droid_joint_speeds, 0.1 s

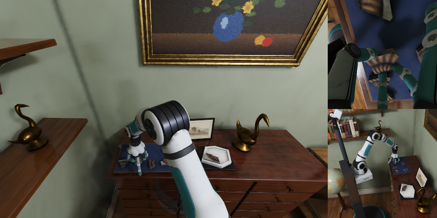R joints -16 36 101 0 43 91, 586 150 60, 0 0 -100, 25 -97 0, 38, tips 0 -27 147, 100 -32 139, 16 22 147, -16 22 147, -101 -33 139. Torso joints 898. Base. Camera 28 161 813, 78 -26 -56, -31 -95 0

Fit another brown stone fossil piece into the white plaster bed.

[0.31, -0.25, 0.23, 0.00, 0.01, -0.06, 0.85, 0.000, 0.000, 0.000, -0.024, 0.006, 0.012, 0.000, 0.000, 0.000, 0.000, 0.000, 0.000, 0.000, 0.000, 0.000, 0.000, 0.000, 0.000, 0.00]
